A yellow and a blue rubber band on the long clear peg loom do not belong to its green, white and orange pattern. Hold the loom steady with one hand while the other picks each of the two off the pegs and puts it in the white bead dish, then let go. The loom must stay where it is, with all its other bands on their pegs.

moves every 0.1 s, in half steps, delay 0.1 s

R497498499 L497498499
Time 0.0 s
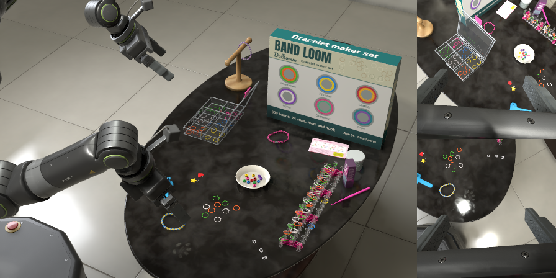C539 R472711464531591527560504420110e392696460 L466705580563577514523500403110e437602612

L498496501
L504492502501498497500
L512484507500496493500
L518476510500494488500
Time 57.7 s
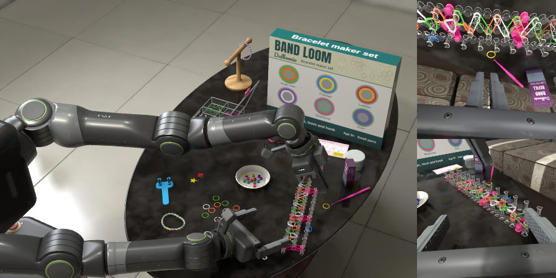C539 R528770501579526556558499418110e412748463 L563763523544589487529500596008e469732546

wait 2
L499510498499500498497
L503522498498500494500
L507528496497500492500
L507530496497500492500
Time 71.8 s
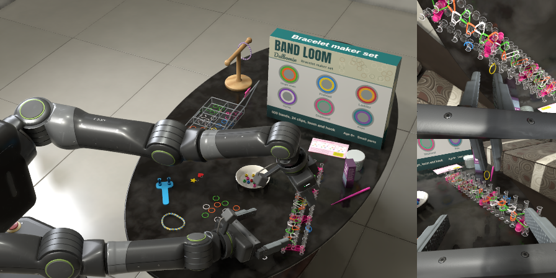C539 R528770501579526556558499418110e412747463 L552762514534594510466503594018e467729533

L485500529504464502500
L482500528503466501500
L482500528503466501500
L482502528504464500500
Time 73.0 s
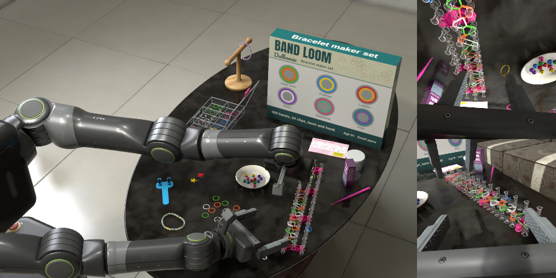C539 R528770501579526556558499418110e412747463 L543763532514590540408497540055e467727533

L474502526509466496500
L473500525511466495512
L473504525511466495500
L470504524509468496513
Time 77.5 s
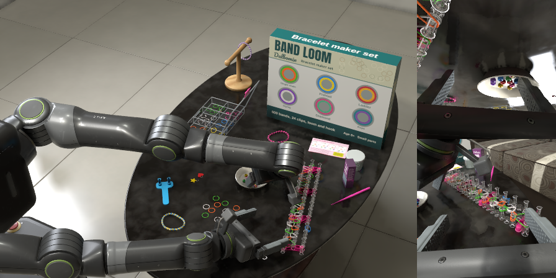C539 R528770501579526556558499418110e412748463 L529776548482581556405499470092e467727534

hold
hold
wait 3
L497502502502500499504
hold
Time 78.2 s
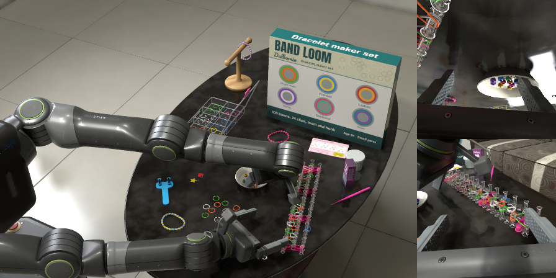C539 R528770501579526556558499418110e412748463 L529776548482581556405499470092e467727534

hold
hold
L496500500
L497492499499502498500
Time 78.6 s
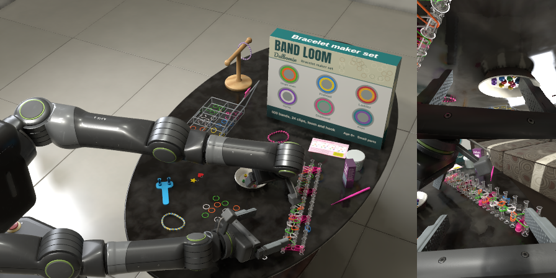C539 R528770501579526556558499418110e412748463 L529776548482581556405499470096e467728535

L498482497
L497472495502504499500
L495472496502504499500e498484494
L494482499
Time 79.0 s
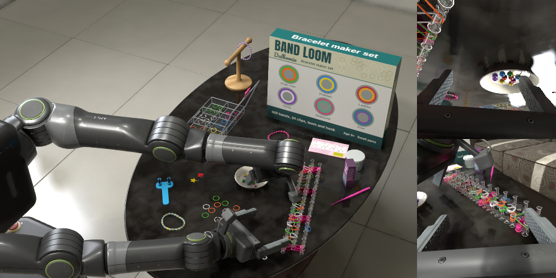C539 R528770501579526556558499418110e412748463 L529773548483581556404500472096e467727535

hold
hold
L493498500
hold
L496494498497504499500e502512503
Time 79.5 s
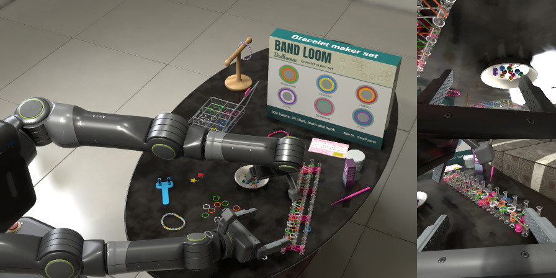C539 R528770501579526556558499418110e412747463 L529771547484581557404500472096e467725534

L503482486494512499500e502528503
L508472478492518498500
L513474475490526499500
L517480475489532502497e495466489
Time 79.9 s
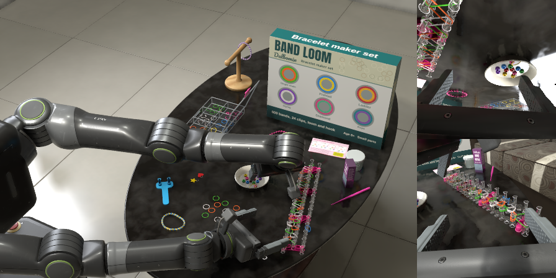C539 R528770501579526556558499418110e412748463 L533766543492584553401499486096e467729534

L517488475488532503500e494442483
L517488475487532501500e496468491
L516494478488534503497e498490497
L515496479488534503500e504512502
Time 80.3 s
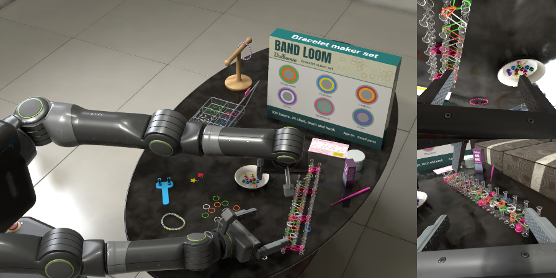C539 R528770501579526556558499418110e412747463 L537765538501588547400497508091e466721532

L514494477489534502497e503506501
L514498477492534503500e499504498
L513494475491534501497
L511498476491534501500
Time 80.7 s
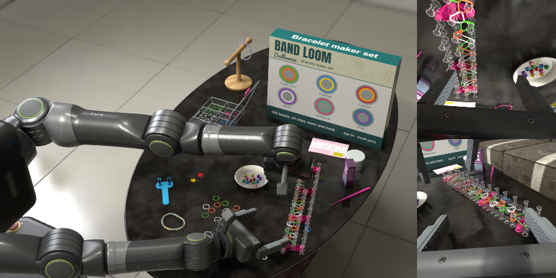C539 R528770501579526556558499418110e412747463 L542764532510592539406495534085e466721532

L511498476491534501497
L511498476494534502500
L511494476494534502497
L508496476494534502500
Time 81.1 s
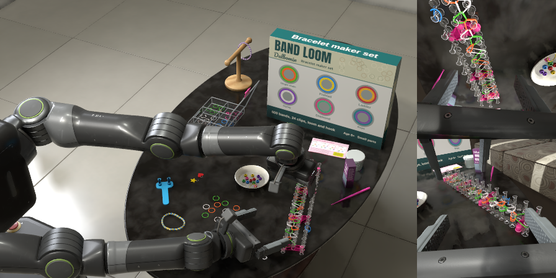C539 R528770501579526556558499418110e412747463 L546764526518594529421497561079e466722532

L508498476494534499497
L508498476496534498500
L506498477496534498497
L505496475494534499500
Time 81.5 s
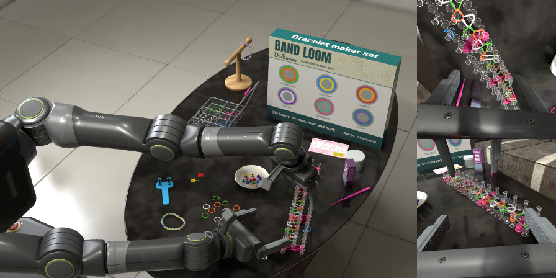C539 R528770501579526556558499418110e412747463 L549764521524595521437499577073e466724532

L507498474496536498497
L507496474498536497500
L504498473498534497497
L504498473498534497500
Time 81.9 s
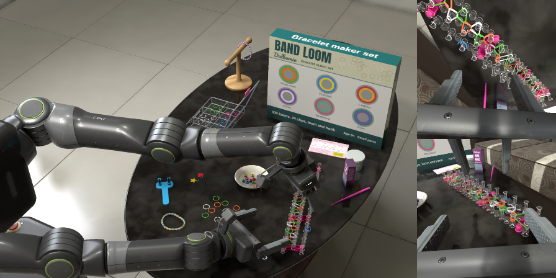C539 R528770501579526556558499418110e412747463 L551763515531595510463503593067e467727533

L504500473498534497497
L504498473500534496500
L503498475500534496497
L503500475500534496500
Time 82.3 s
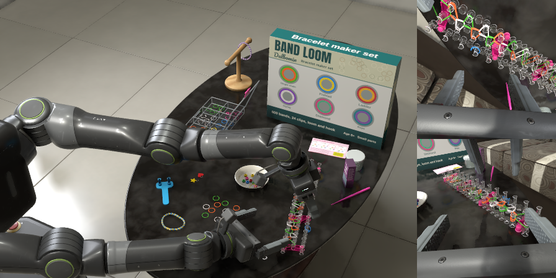C539 R528770501579526556558499418110e412747463 L553763509535594500489504599061e467728532

L504502476500536493497
L502506477500536493500
L501514480503534493497
L501518483503530493500
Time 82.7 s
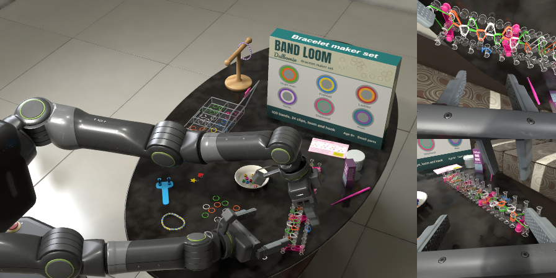C539 R528770501579526556558499418110e412747463 L555765504538592492513503599055e467730533

L501524490504524495497
L500524500503516498500
L497514502502506499497
hold
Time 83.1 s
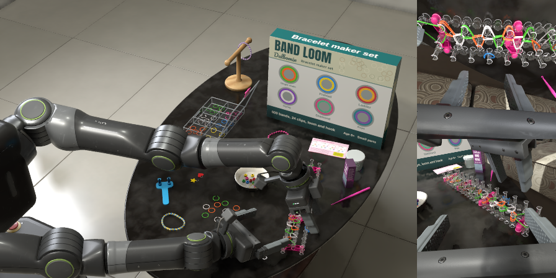C539 R528770501579526556558499418110e412747463 L556770502538592488529500596049e467733533

L496498500500500500497
hold
L496496500499500498497
hold
